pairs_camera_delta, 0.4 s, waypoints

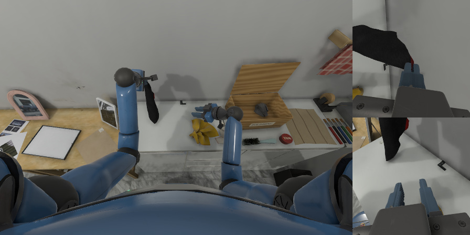R 113 -32 775, -67 -8 73, 53 -75 40, 32. L -171 -190 722, 8 -19 98, 8 -98 -20, 3. Base. Head 0 58. Camera 832, 0 -53 -85

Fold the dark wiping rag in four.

R: position x=+6 y=-5 z=+4 rotation rx=-0.6 ry=+4.0 rz=+0.1 | L: position x=-27 y=-28 z=+25 rotation rx=-0.5 ry=-1.3 rz=-0.2 grip=+2 | base forward=+0 left=+0 turn_left=+0.0
